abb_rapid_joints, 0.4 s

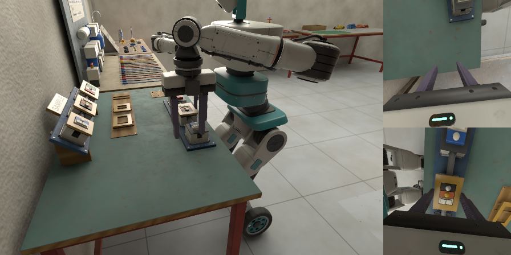R joints 87 8 -86 109 -92 94 13, 320 32 80, 0 0 -100, 100 -3 0, 83. L joints 116 72 -102 97 -80 102 -66, 428 421 187, 0 0 -100, -100 3 0, 62. Torso joints 270. Base. Camera 595 950 508, -27 -83 -49, -95 32 -1
T_ROB_R: MoveAbsJ [86.9,7.9,-86.3,109.4,-91.8,94.3,13.2], vmax, fine, tool0;
T_ROB_R: g_MoveTo 82.8;
T_ROB_L: MoveAbsJ [116.2,71.8,-102.0,97.1,-80.3,101.8,-66.5], vmax, fine, tool0;
T_ROB_L: g_MoveTo 61.7;
Set_torso [269.6];
Set_base [0.0,0.0,0.0];

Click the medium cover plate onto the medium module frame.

T_ROB_R: MoveAbsJ [84.6,8.5,-88.7,109.2,-94.8,92.1,12.5], vmax, fine, tool0;
T_ROB_R: g_MoveTo 73.2;
T_ROB_L: MoveAbsJ [116.0,71.5,-102.1,96.5,-80.2,101.7,-66.7], vmax, fine, tool0;
